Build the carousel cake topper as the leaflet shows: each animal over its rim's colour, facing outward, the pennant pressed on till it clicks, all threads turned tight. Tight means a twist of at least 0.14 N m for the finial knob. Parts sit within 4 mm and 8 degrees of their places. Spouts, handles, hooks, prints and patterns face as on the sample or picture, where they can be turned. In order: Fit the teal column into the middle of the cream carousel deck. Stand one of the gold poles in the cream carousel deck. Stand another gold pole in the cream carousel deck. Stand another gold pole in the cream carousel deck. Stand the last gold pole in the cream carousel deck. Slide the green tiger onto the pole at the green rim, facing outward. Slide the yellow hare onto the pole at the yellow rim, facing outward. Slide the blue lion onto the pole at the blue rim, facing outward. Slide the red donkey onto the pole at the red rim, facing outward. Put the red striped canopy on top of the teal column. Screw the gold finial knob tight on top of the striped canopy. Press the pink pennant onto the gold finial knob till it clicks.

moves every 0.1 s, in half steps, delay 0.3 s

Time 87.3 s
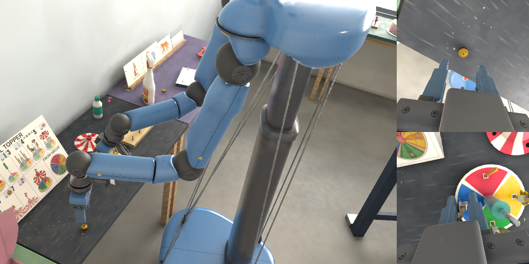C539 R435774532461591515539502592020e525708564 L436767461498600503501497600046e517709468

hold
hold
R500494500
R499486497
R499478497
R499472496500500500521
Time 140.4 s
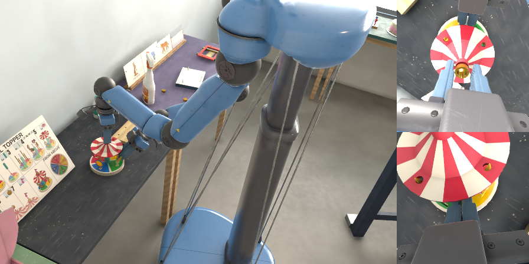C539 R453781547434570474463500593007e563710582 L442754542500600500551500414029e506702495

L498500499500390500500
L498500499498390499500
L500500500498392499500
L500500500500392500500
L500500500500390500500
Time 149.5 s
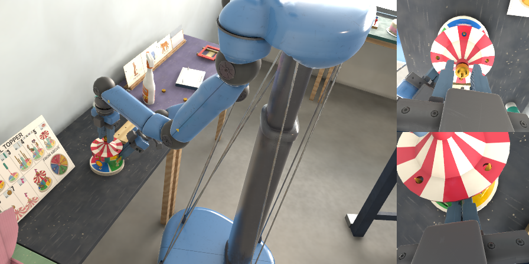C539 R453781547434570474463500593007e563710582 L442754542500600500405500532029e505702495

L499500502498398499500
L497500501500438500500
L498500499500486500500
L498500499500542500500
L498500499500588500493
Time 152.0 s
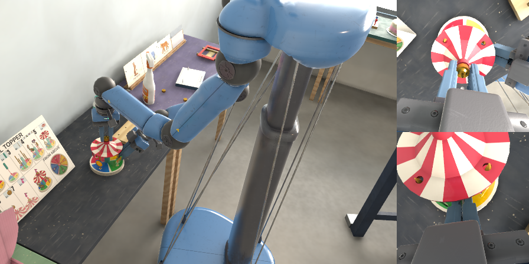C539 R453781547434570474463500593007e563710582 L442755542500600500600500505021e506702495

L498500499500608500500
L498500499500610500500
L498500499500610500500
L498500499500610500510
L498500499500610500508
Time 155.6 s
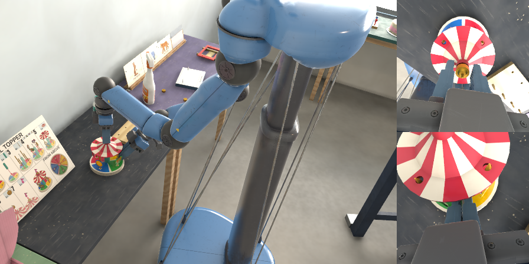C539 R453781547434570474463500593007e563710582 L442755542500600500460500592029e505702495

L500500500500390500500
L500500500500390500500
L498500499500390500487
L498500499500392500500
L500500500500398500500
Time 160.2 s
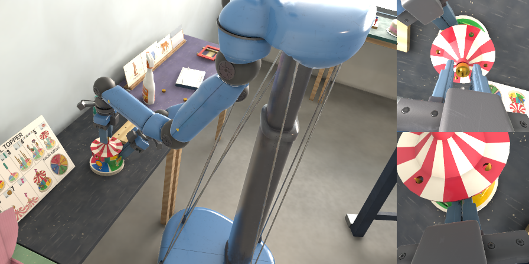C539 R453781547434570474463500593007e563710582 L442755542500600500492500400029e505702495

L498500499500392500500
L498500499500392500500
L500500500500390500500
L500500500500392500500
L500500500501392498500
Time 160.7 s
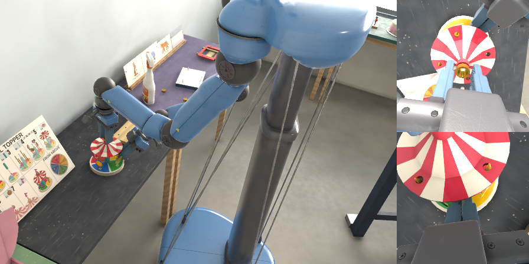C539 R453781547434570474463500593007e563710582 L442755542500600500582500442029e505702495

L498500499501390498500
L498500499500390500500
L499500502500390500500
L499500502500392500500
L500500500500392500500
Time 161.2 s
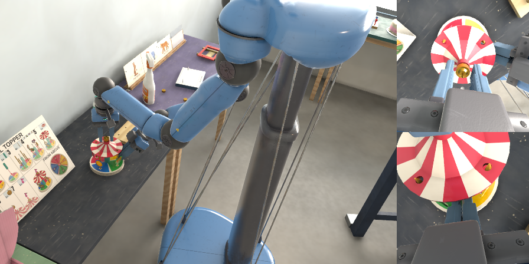C539 R453781547434570474463500593007e563710582 L442755542500600500591500541029e505702495

L500500500500390500500
L500500500500390500500
L498500499500392500500
L498500499501392498500
L500500500501390498500
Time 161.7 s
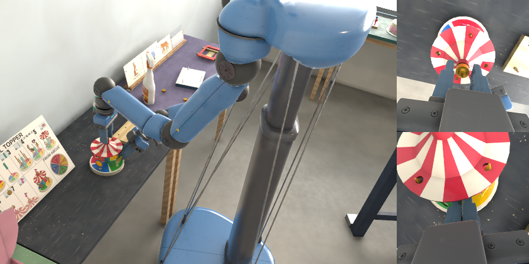C539 R453781547434570474463500593007e563710582 L442755542500600500510500599029e506702495

L500500500500390500500
L500500500500390500500
L497500501500392500500
L498502499498392499500
L500500500500390500500
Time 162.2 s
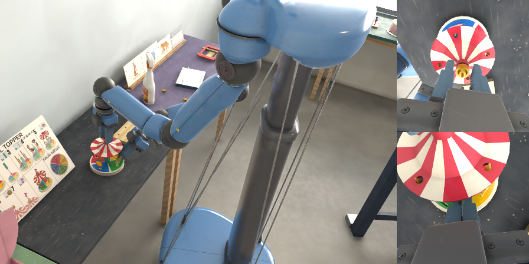C539 R453781547434570474463500593007e563710582 L442755542500600500419500559029e505702495

L499500502500390500487
L500500500500392500500
L500500500500398500500
L498500499500436500500
L498500499500486500500
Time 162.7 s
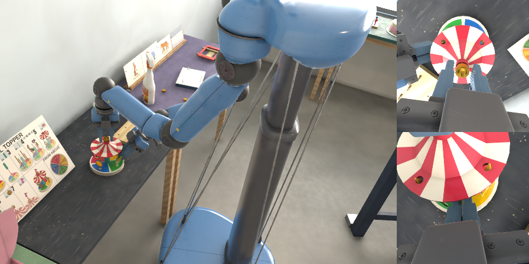C539 R453781547434570474463500593007e563710582 L442755542500600500408500461029e505702495

L500500500500544500500
L500500500500588500500
L498500499500606500500
L498500499500608500500
L498500499500610500495
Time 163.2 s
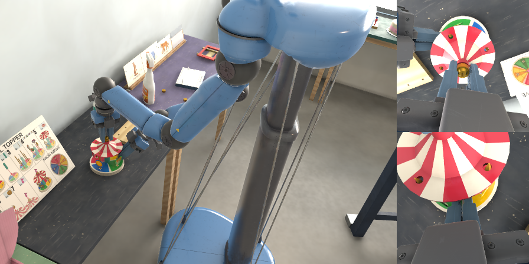C539 R453781547434570474463500593007e563710582 L442755542500600500406500467020e505702495

L498500499500610500500
L498500499500608500500
L498500499500610500500
L498500499500610500500
L498500499500610500500
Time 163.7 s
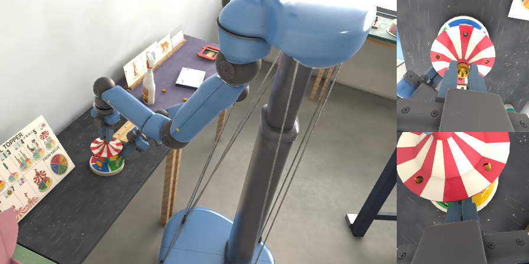C539 R453781547434570474463500593007e563710582 L442755542500600500423500564020e505702495

L498500499500610500500
L498500499500612500500
L501502498500612500500
L501502498500612500500
L501502496498612499500
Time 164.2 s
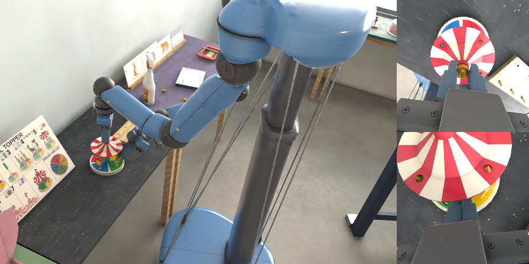C539 R453781547434570474463500593006e563710582 L441755543500600500515500599022e505702495

L501502496498610499500
L499502496500610500500
L499502497500612500500
L499502497500612500492
L498500499500612500500
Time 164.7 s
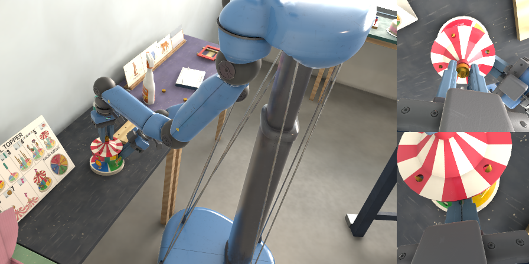C539 R453781547434570474463500593006e563710582 L442755543500600500593500537021e505702495

L501500498498612499500
L501500498498612499500
L503502499500612500500
L504504499499612497504
L505504498497612497500
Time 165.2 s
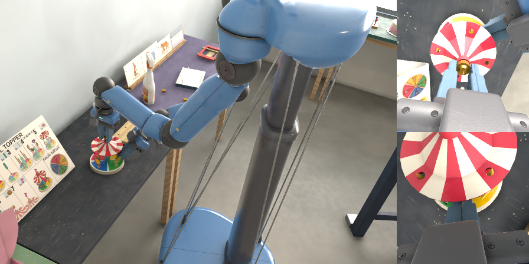C539 R453781547434571474463500593006e563710582 L441755542499600500578501438020e505702495

R496510501 L506506496497612497510
L506508494497614497507
L506508494497604497500
L501502498499564497500
L500500500498524499500
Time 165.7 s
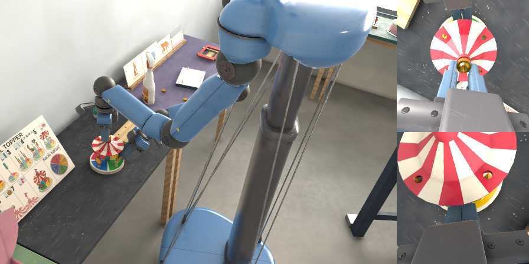C539 R453781547434571474463500593007e563710582 L441755543499600501486501401031e506702495

hold
hold
hold
hold
L499500502500454500500
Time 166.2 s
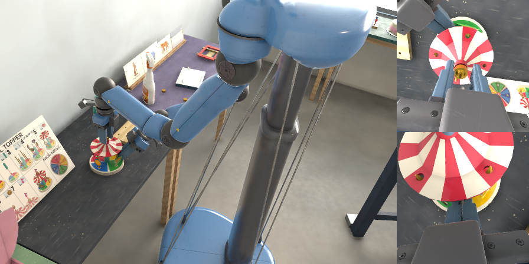C539 R453781547434570474463500593007e563710582 L442755542500600500458500409029e505702495

L499500502500408500500
L500500500500392500500
L498500499500390500500
L498500499500390500500
L497500501500392500500
L499500502500392500500
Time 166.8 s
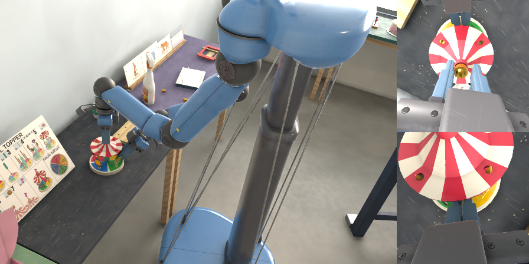C539 R453781547434570474463500593007e563710582 L442755542500600500532500405029e505702495

L500500500500392500500
L500500500500390500500
L500502500500390500500
L500502500500392500500
L498500499500392500483
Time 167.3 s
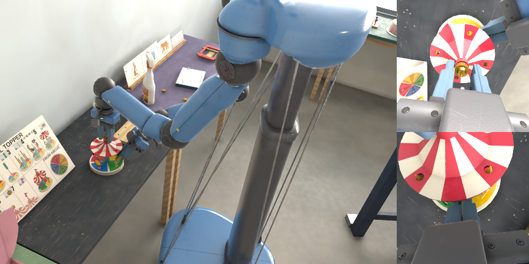C539 R453781547434570474463500593007e563710582 L442755542500600500598500480029e505702495

L497500501501390498500
L499500502501398498500
L500500500500438500500
L496500499499484502500
L496500501500536500500
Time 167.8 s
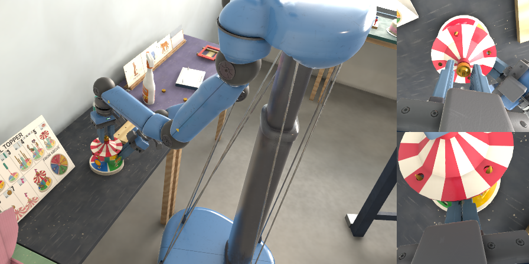C539 R453781547434570474463500593007e563710582 L442755543501600500569499573020e505702495

L496500501500576500500
L498500499500594500500
L499500497500598500500
L499500497500598500500
L499500496500592500500
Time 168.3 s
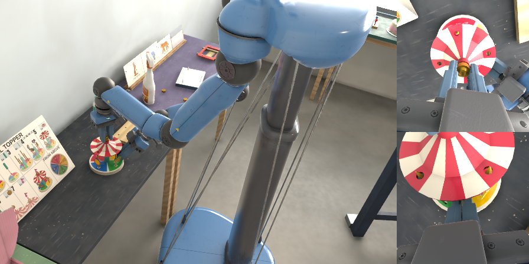C539 R453781546434570474463500593006e563710582 L442755543500600500590499544020e505702495

L501500496500560500500
L501500498498526499500
hold
hold
L503500499500504500525
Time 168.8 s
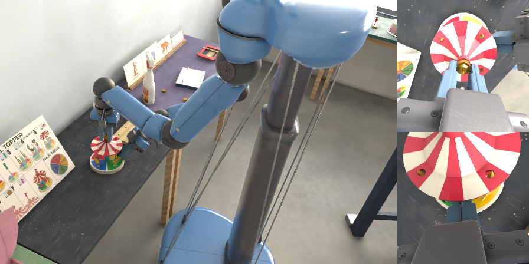C539 R453781546434571474463500593006e563710582 L441755543500600500599500485021e505702495

hold
hold
L501502498499502497500
hold
hold
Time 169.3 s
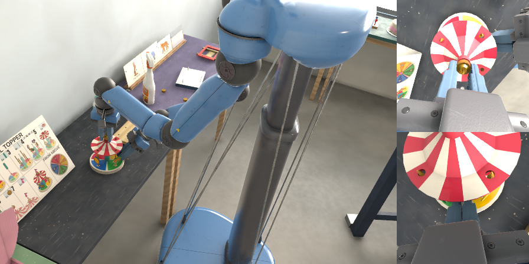C539 R453781546434571474463500593006e563710582 L442755543499600500599501484032e506702495

hold
hold
R499496502 L497490501
R499486502 L497478501
R507482505 L500458500
R522486510 L503440499
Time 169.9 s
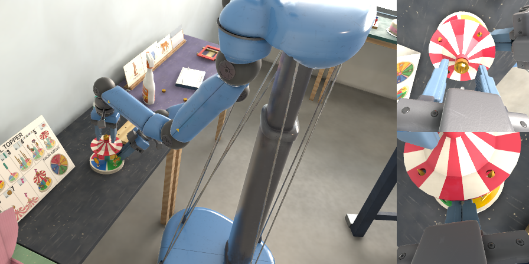C539 R453780547435571474463500593007e563710582 L442754542500600500599500484046e505702495

R542482514 L511432491502500505500
R552474522498502499520 L524438481506500508500
R536472530492512493500 L544452465507500509500
R513476536486522487500 L559466453507500509500
R494480542483526483500 L566482445507500509500
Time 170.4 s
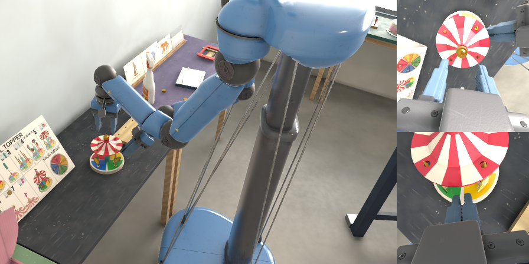C539 R461775550435571474464501593007e573708584 L444739541497600502599504484046e507703493

R485486548483528483500 L569494441506500508500
R483488549484530484500 L572500440504500508500
R485490550484530484500 L573502443502500505500
R483490549484530484500 L568504445503500503500
R483492549484530484500 L559506453501500503500
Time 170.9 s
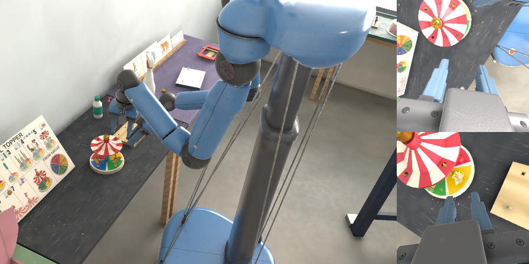C539 R460770562440577478489519598027e574708579 L462734526488599509598513484046e527710479

R481492548484532484500 L543506466
R480492550484532484500 L526504479500500500500
R480494550486532485500 L510502491
R481494548488532485500
R481494548488532485500
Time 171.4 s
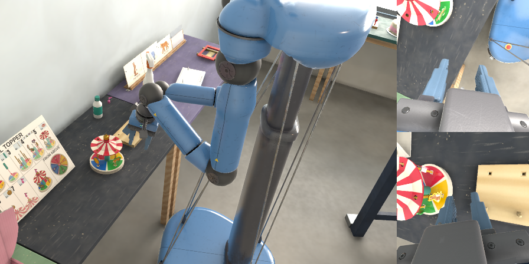C539 R455767576446582483521533592027e565710576 L476735515485598510597516485046e543711467

R480494550488532487500
R480494550488534487500
R481494548488534487500
R481496548489534488500
R481496548491534489500
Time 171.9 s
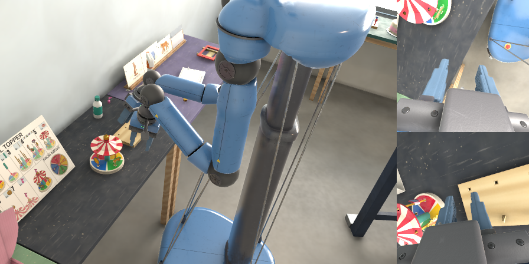C539 R450766589453587488553539576027e555711576 L476735515486598510598516485046e543711467

R481496548491534489500
R483496549489534488500
R480496550491534489500
R480496550493534489500
R481496548493536489500
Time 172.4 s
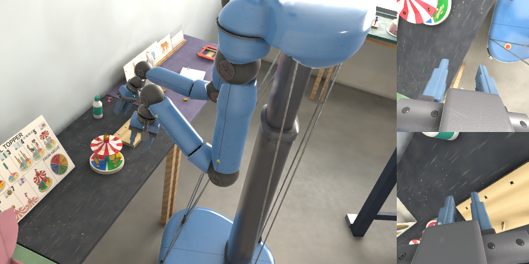C539 R445765603460591493578538550027e543711580 L476735515486598510598516485046e543711467

R481498548493536491500
R483498549493536491500
R483498549494536492500
R481498548495536490500
R480500550495536490500
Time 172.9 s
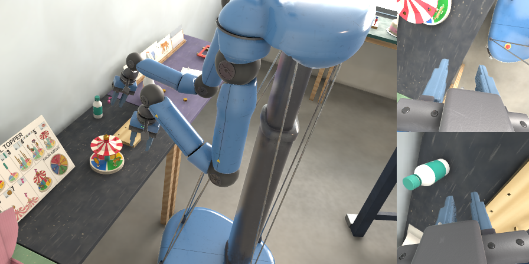C539 R439764617468595498593532517027e531710585 L476735515486598510598516485046e543711467

R480500550496536492500
R483502549498536493500
R483504549498536495500
R483506549498538495500
R483510549498538493500
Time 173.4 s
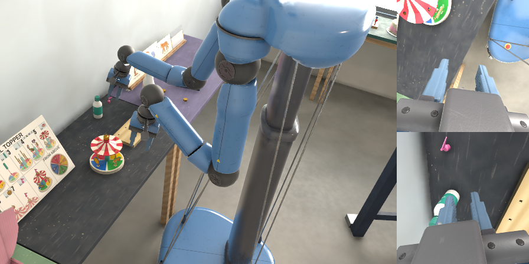C539 R434765630476597504596524483027e519706592 L476735515486598510598516485046e543711467

R484512547498536493500
R486520542499536496500
R488526536501534496500
R493522521501524498500
R499516508501514498500
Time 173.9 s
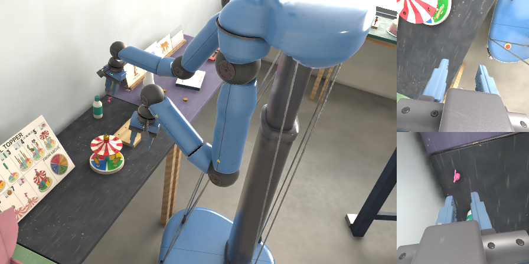C539 R429768644484598509585518450027e508699600 L476735515486598510598516485046e543711467

R502508501501508498500
R500502500
hold
hold
R496514501499504502500
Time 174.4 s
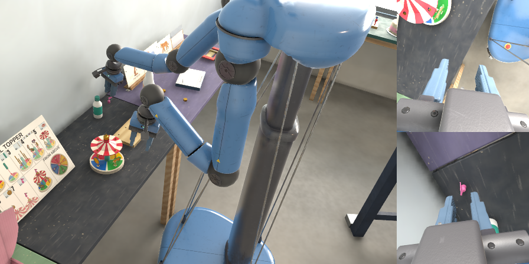C539 R428772647487599511577517439027e504696602 L476735515486598510598516485046e543711467

R493530502499510502500
R493536502499510502500
R496534501
R498526499
R500518500500500500474
R500508500
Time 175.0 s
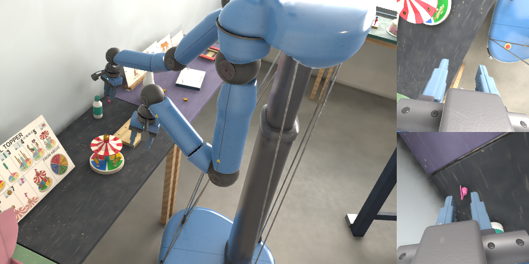C539 R427779647487598511573518434027e500693604 L476735515486598510598516485046e543711467

R500504500
hold
hold
hold
hold
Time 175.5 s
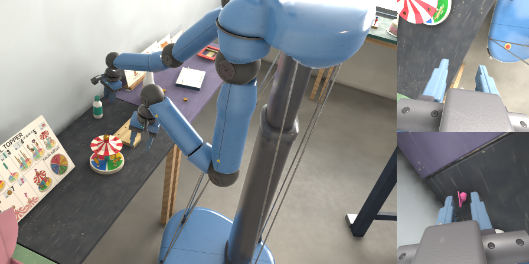C539 R427783647487598511573518434018e498692605 L476735515486598510598516485046e543711467

hold
hold
R503480499
R507460492
R517442474499500497500
R527432454497498497500
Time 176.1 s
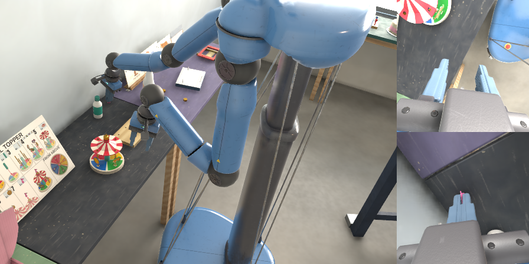C539 R427782647487598511573517434002e500693604 L476735515486598510598516485046e543711467

R533436431497498497500
R537444413498498495500
R535452404496496494500
R534456402496496494500
R531460399496498494500
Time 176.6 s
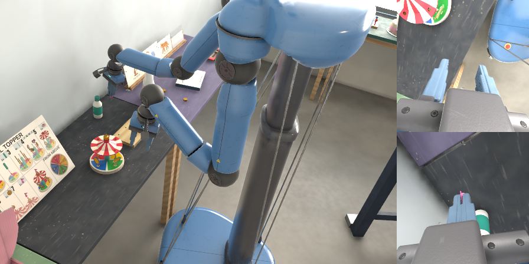C539 R433766635488599510574515435002e514703594 L476735515486598510598516485046e543711467

R526464395496498494500
R522466393
R520466395495498496500
R516468393496496494500
R510470391496496494500
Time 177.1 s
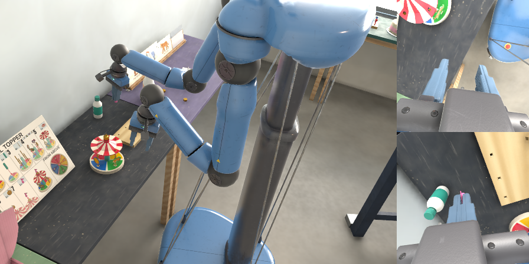C539 R441754607492599507577510437002e524708583 L476735515486598510598516485046e543711467

R506472390495498496500
R505474389495498496500
R499476387495496496500
R494478388495496496500
R491482391495498496500
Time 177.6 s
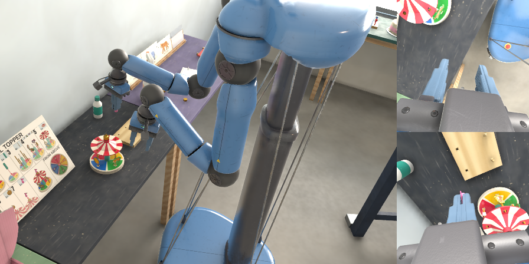C539 R445746578496600504578506438002e524708577 L476735515486598510598516485046e543711467

R488488401497498497500
R489498428497498497500
R492506457
R496506482
hold
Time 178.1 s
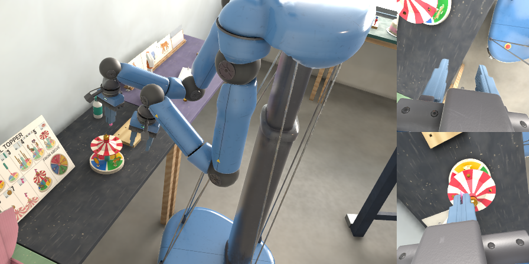C539 R443741549499600501580501440002e517706569 L476735515486598510598516485046e543711467

hold
hold
R495502496
R490506492501500498500
R492510493
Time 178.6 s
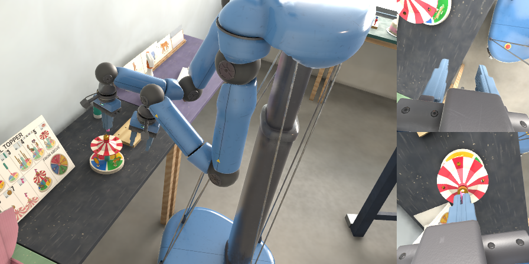C539 R443742546500600500580500440002e516705568 L476735515486598510598516485046e543711467

R497512497
R501516498
R500516500
R500510500
hold
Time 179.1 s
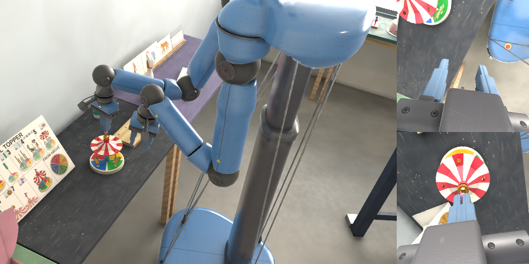C539 R441745544500600500580500440002e515705568 L476735515486598510598516485046e543711467

hold
hold
R500504500
R500508500
R502516501
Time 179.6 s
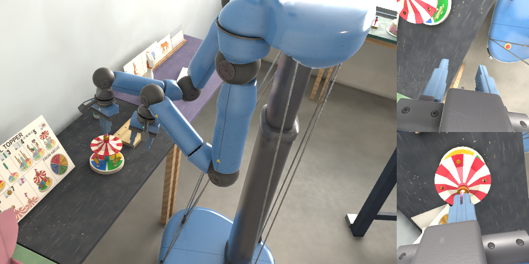C539 R441747544500600500580500440002e515705568 L476735515486598510598516485046e543711467

R504524501
R508534503
R508542503
R508544503
hold
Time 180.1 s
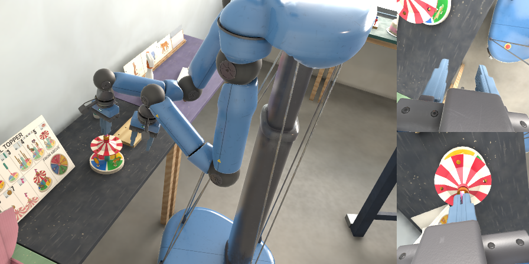C539 R441748544499600500580501440002e516705568 L476735515485598510597516485046e543711467

R494504500500500500500
hold
hold
hold
R499504502499500502500
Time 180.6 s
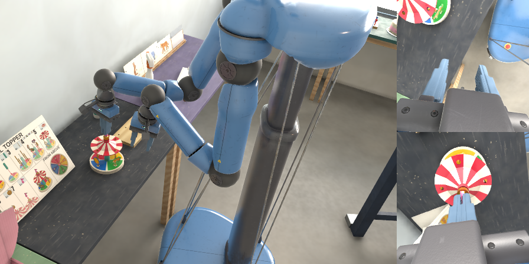C539 R440748544499600501580501440002e516705568 L476735515486598510598516485046e543711467

hold
R502508501
R504512501498500499500
R502506501
R502498501
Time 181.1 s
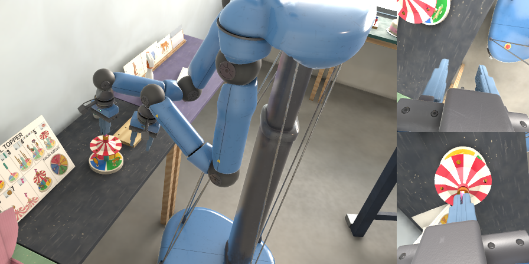C539 R440748544499600500580501440002e516705568 L476735515485598510597516485046e543711467

R500496500
hold
R500496500
R502496501500500500500
hold
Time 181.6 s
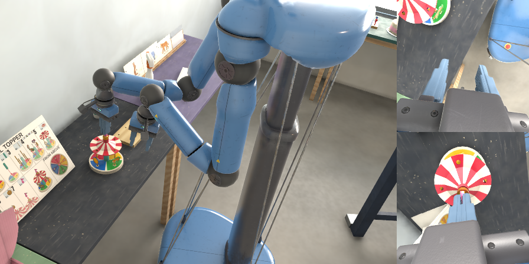C539 R440748544500600500580500440002e516705568 L476735515486598510598516485046e543711467

hold
R498500499
R498502499500500500524
R500502500
R502502501
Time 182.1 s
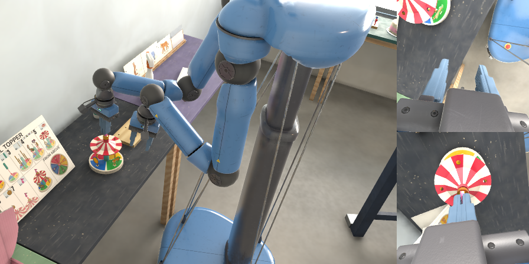C539 R440748544500600500580500440002e515705568 L476735515486598510598516485046e543711467

hold
hold
hold
hold
hold
